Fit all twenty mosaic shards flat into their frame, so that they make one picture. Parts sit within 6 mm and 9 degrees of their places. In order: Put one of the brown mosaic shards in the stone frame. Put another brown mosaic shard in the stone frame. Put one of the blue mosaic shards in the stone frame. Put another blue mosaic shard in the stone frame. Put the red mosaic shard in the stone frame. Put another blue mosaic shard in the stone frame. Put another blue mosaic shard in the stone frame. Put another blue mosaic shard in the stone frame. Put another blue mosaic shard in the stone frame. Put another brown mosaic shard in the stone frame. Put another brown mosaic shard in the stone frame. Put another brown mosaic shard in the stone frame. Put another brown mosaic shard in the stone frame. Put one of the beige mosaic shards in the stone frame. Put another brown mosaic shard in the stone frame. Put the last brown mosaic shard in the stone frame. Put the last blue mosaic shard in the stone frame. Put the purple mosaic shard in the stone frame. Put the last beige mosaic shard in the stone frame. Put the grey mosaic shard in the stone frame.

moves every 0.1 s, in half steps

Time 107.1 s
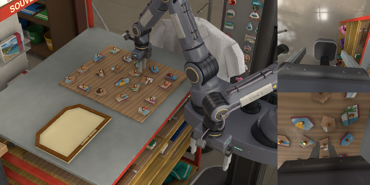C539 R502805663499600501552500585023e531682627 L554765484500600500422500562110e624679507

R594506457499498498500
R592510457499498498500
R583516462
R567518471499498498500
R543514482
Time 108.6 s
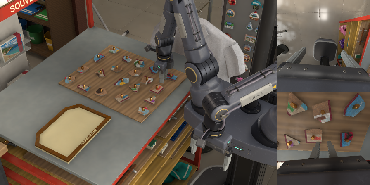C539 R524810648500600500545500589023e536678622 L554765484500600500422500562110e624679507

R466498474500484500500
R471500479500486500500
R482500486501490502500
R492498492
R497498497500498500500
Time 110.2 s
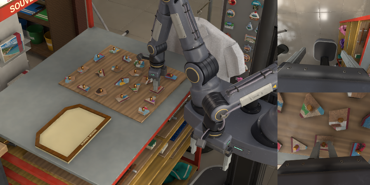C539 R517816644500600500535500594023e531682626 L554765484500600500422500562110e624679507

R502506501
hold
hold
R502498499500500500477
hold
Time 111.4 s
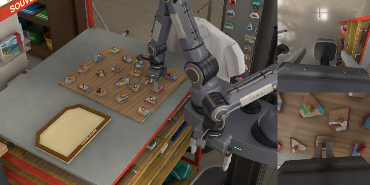C539 R517816644501600500534500594010e530682627 L554765484500600500422500562110e624679507

R499460498
R484446480
R464440460
R446458442
R434482429498498501500
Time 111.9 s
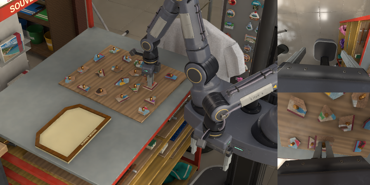C539 R508804634501600501534499594010e540676617 L555765484500600500422500562110e624679507

R427494425
R426498423
R426500421
R426500423e455522525
R426498423498498501500
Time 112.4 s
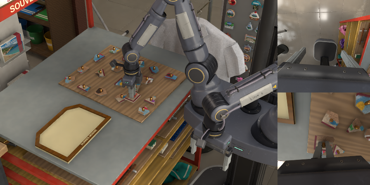C539 R487804613501600501533499594010e532680622 L554765484500600500422500562110e624679507

R426498423
R428498421
R426500423501500502500
R426500423
R426498423
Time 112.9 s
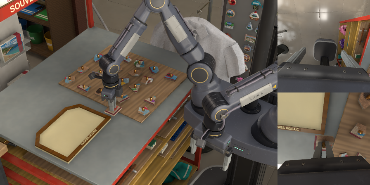C539 R466804591501600501532499595010e514689622 L554765484500600500422500562110e625679507

R426498423498498501500
R426498423e437548476
R429498425e440550471
R429498425501498502500e442552462
R429498425
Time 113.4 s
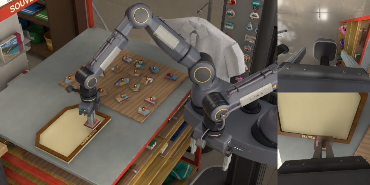C539 R445804570501600501531499595010e497703614 L554765484500600500422500562110e625679507

R426498423
R427504425
R427510425
R439516438501498502500
R452520449
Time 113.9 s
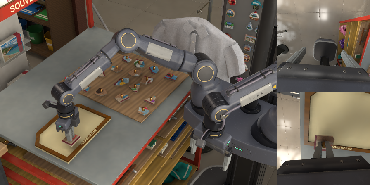C539 R426807550501600501530499595010e485720597 L554765484500600500422500562110e625679507

R468518467
R483512484
R494504493
hold
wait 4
R504496501
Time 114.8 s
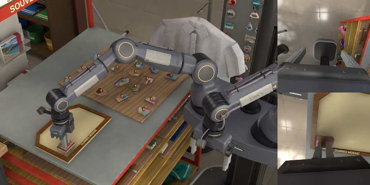C539 R422810547500600501530499595010e482727591 L554765484500600500422500562110e625679507

hold
hold
hold
R502506499
R504516499
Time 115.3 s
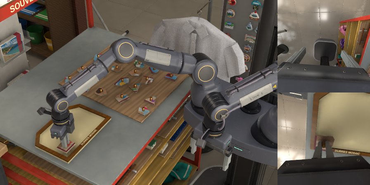C539 R422811547500600501530499595010e482727591 L554765484500600500422500562110e625679507

R504522501
R502522501e495518504
R502514499498500501500
R503508497
R505504496
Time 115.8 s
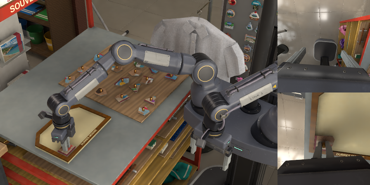C539 R423816546500600500530500595010e481730592 L554765484500600500422500562110e625679507

R503504497500500500512
hold
hold
hold
hold
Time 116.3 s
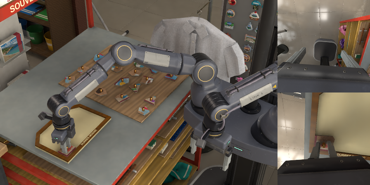C539 R423817546500600500530500595022e481731591 L554765484500600500422500562110e625679507

hold
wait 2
R502478501
R505458505
R522448525501508502500
R542448553501518502500
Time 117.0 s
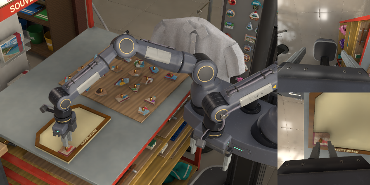C539 R425808550499600500534500594022e483725594 L554765484500600500422500562110e625679507

R557464575501526502500
R564484586501532502500
R565494590502534501500e543438563
R567496591502534501500
R569498591500532500500
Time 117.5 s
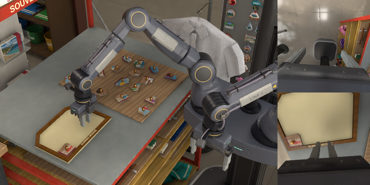C539 R442805574497600502561500580022e495704611 L554765484500600500422500562110e625679507

R569498589500532500500
R568498593502532501500
R568498593502532501500
R567498591502532501500
R567498589502532499500e555468524
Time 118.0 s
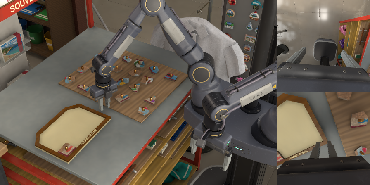C539 R460805599497600504582500557022e510691619 L554765484500600500422500562110e625679507

R570498592502534499500e554470522
R567496591502534501500
R567496589502532501500
R570498592502532499500
R570498594504532499500
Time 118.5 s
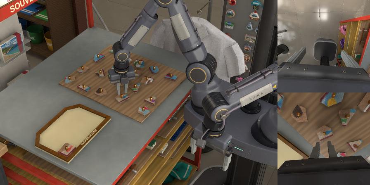C539 R479805624498600506596500529022e525683623 L554765484500600500422500562110e625679507

R567498591504532501500
R567498591502534501500
R567500591502532499500
R567502591504532499500
R566506587504532499500
